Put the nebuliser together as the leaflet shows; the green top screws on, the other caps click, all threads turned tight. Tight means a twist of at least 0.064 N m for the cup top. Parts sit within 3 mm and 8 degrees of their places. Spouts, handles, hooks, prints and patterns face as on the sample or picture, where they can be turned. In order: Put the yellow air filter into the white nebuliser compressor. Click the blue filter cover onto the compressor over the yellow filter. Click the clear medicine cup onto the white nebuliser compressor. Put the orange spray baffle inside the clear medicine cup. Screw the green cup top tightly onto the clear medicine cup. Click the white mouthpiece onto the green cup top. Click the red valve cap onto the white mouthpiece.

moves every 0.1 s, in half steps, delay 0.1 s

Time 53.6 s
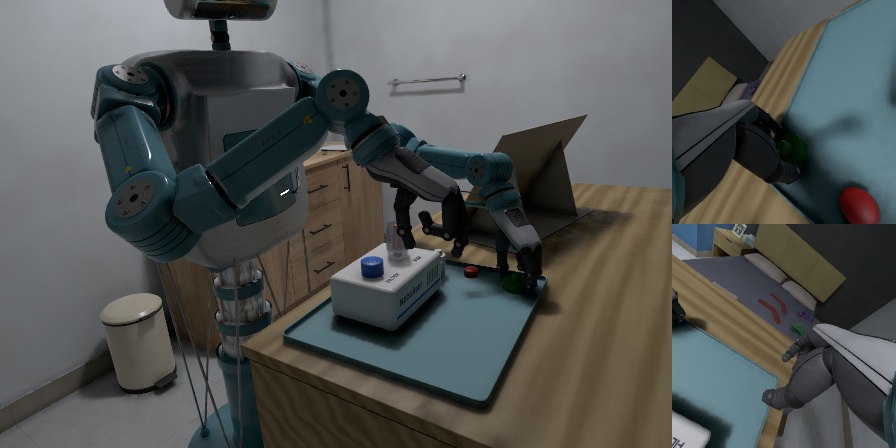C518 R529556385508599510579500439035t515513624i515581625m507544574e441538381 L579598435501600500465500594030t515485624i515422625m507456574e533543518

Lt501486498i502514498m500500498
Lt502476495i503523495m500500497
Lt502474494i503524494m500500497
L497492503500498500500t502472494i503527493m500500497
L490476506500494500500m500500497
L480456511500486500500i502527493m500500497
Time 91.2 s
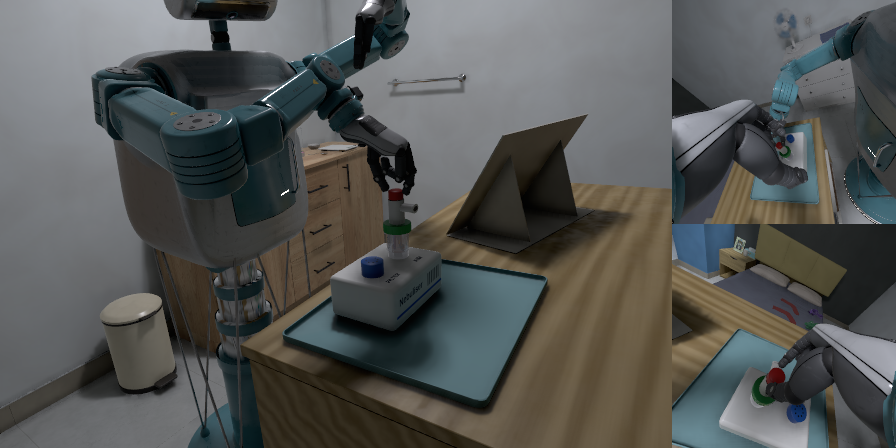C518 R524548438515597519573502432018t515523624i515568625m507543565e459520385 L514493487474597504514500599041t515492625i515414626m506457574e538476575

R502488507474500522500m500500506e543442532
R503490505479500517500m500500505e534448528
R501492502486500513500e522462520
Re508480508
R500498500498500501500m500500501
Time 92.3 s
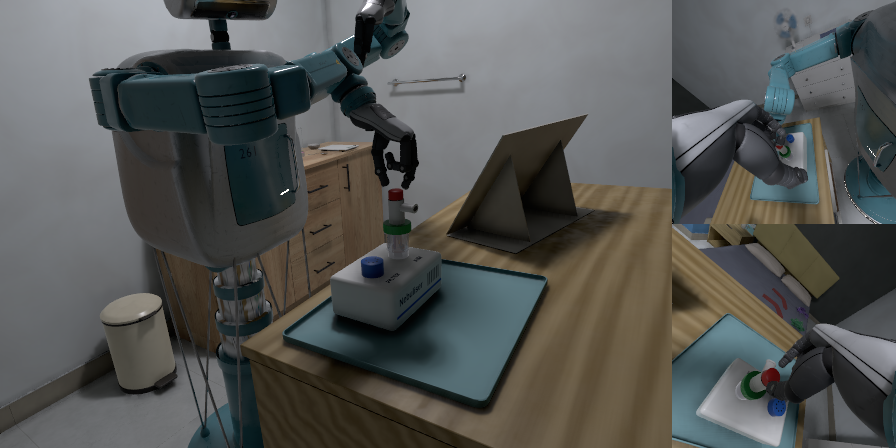C518 R524546439500600500573500432015t516526624i515567626m507543574e469506393 L514493487474597504514500599041t515492625i515414626m506457574e538476575

Rt499504500i500495500
Rt499504500i500494500
Rt500504500i501494500
Rt500504500i501494500
Rt500504500i501494500
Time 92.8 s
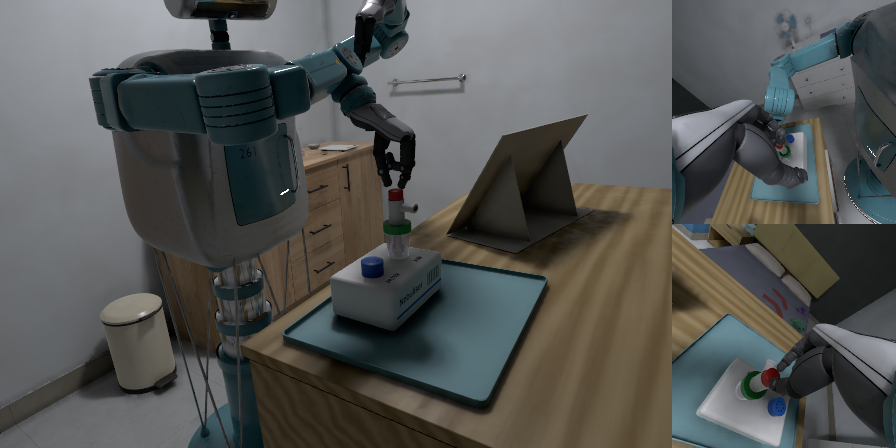C518 R524546439500600500573500432004t515532624i516559626m507543574e469506393 L514493487474597504514500599041t515492625i515414626m506457574e538476575

Rt500504500i500494500
Rt500504500i500495499
Rt500504500
R500502500t500504500
R500508500t500505500
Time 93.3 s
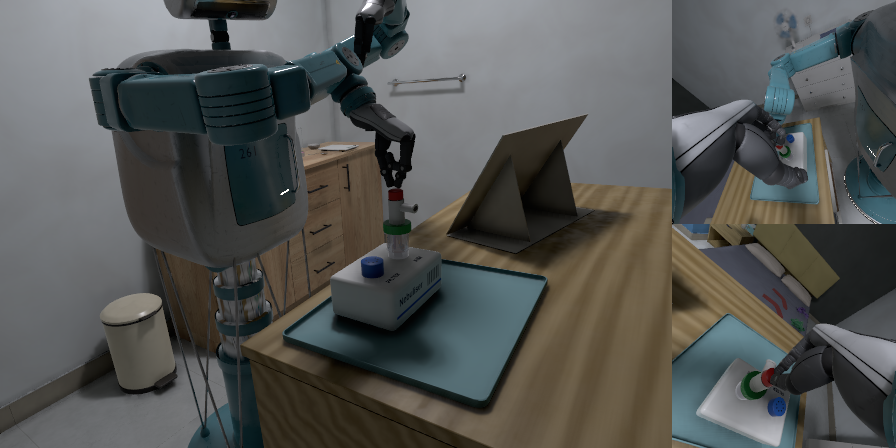C518 R524546439500600500573500432000t515538624i517551625m507543574e469506393 L514493487474597504514500599041t515492625i515414626m506457574e538476575

R500514500499500502500t500503500e501494498
R499518498t500505498i501495498e499490498
R499524498501500504500t500507497i501493498m500500497e499492498
R496532499t501507497e499498498
R497538497500500506500m500500497e500502500
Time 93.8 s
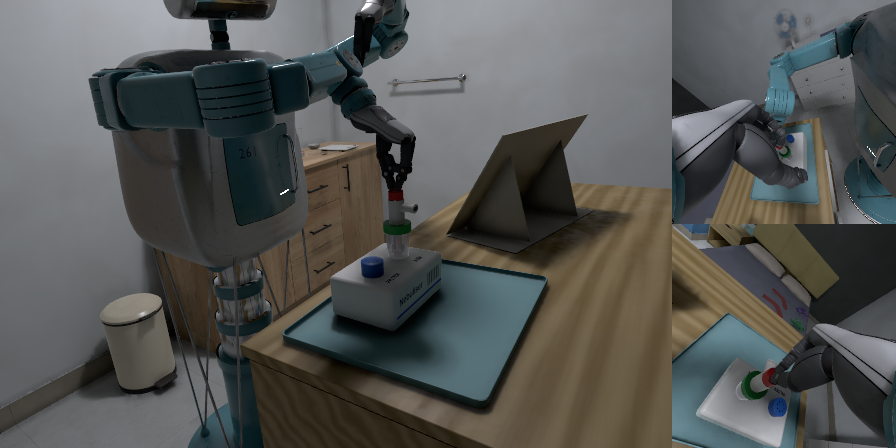C518 R524547439500600500573500432000t515539625i517551625m507544573e469504392 L513493488474597504514500599041t515492625i515414626m506457574e538476575

Rm500500497e500506500
R494538498
hold
hold
R496514501499500504500t501508498m500500499e500490500
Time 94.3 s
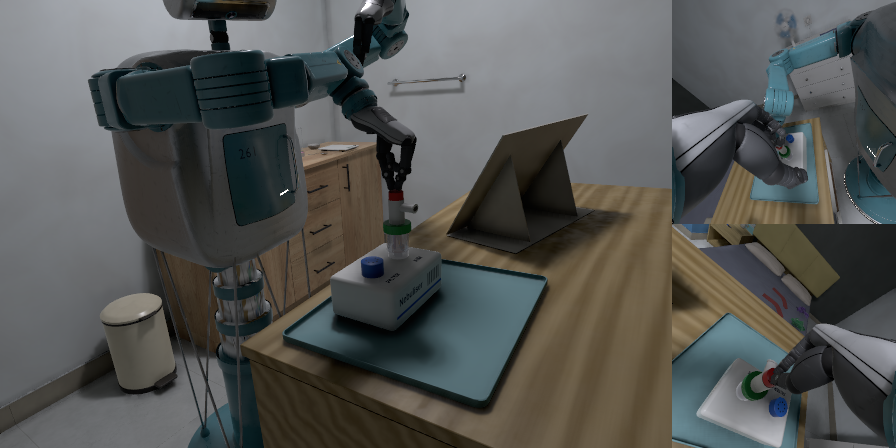C518 R524547439500600501573500432000t515538624i517550625m507544569e469502392 L513493488474597504514500599041t515492625i515414626m506457574e538476575

R498492501500500500500t501499500i500505501m500500501e499464502
R499476502t500482501i498522502m500500504e498466499
R498462499t500471501i498529501m500500506e496458501
R492450492501506496500t500473500i499529499e487448495
R488444482504512491500e475442485
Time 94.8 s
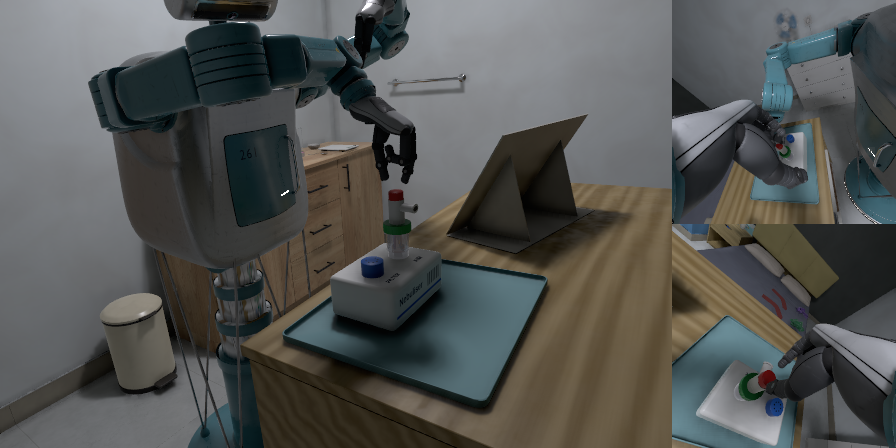C518 R524541439500600501573500431024t515519626i515573627m507543573e469494392 L513493487474597504514500599041t515492625i515414626m506457574e538476575

R478458474507520487500e469456477
R471478468510526484500e463476468
R470496465511528480500e465494468
R474502466511528480500e466496471
R474508466511530482500e469490475
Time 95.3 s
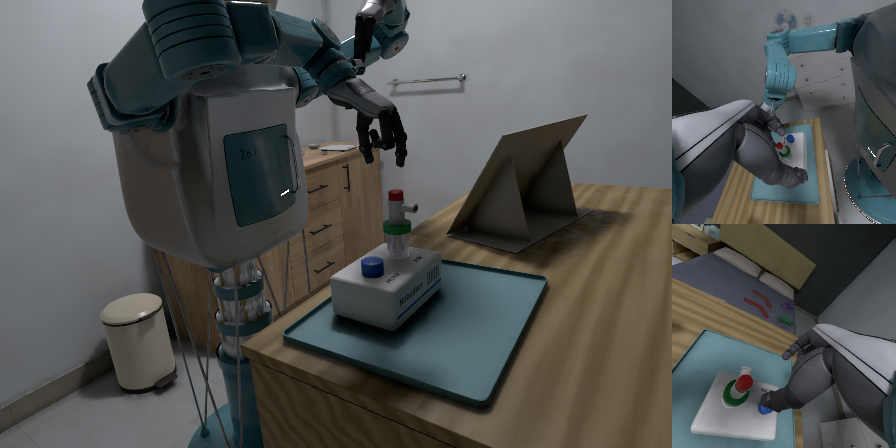C518 R517534430518598508554497416041t515508625i515585625m507544574e459485385 L514493487474597504514500599041t515492625i515414626m506457574e538476575

R473508468511530480500
R473510470509528480500
R473512468509528482500
R472512466511528482500
R472512466511528482500
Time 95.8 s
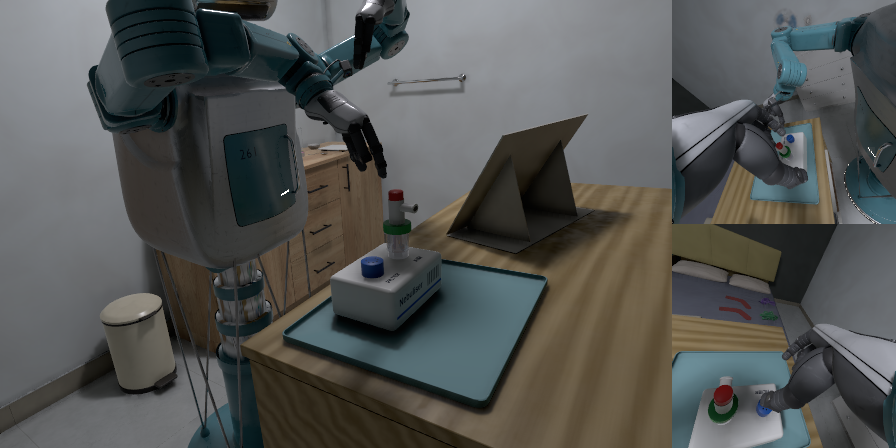C518 R512536423536593510532497405041t515508625i515585625m507544574e453487380 L514493487474597504514500599041t515492625i515414626m506457574e538476575

R475510471508522486500
R479510476504514491500e477508486
R489506487503508497500
hold
R501500498500500500500
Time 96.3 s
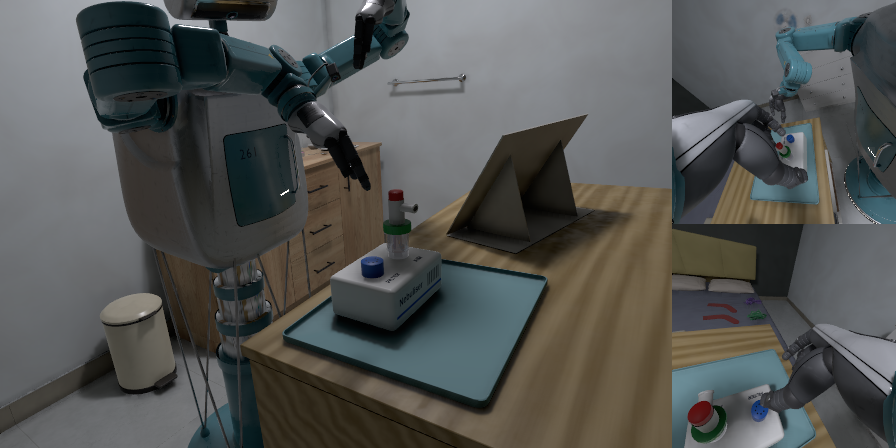C518 R507538417546588509518501402041t515508625i515585625m507544574e446490375 L514493487474597504514500599041t515492625i515414626m506457574e538476575

hold
R500500500
hold
hold
hold
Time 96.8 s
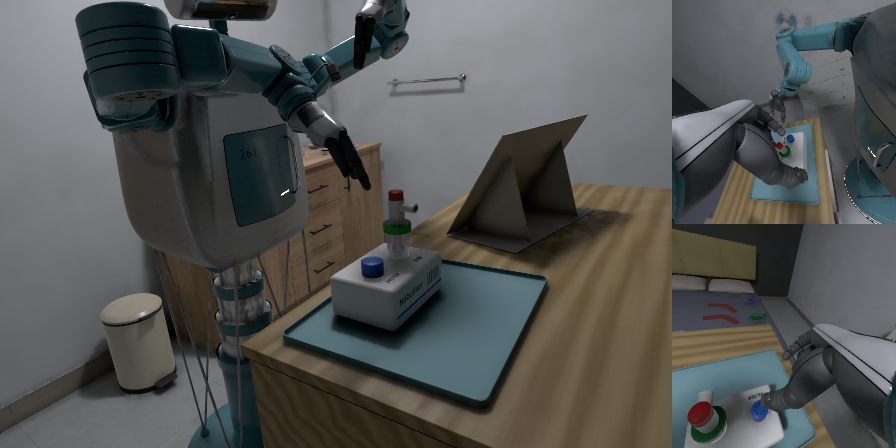C518 R507538417546588509518501402041t515508625i515585625m507544574e446490375 L514493487474597504514500599041t515492625i515414626m506457574e538476575

hold
hold
hold
hold
hold
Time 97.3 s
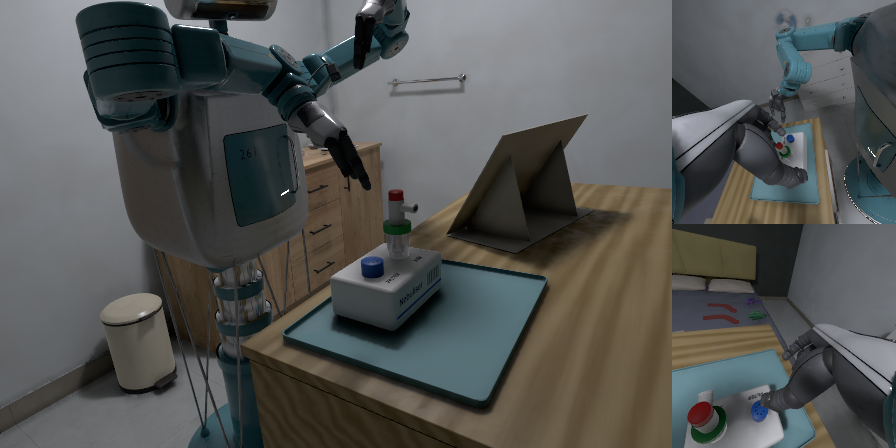C518 R507538417546588509518500402041t515508625i515585625m507544574e446490375 L514493487474597504514500599041t515492625i515414626m506457574e538476575

done
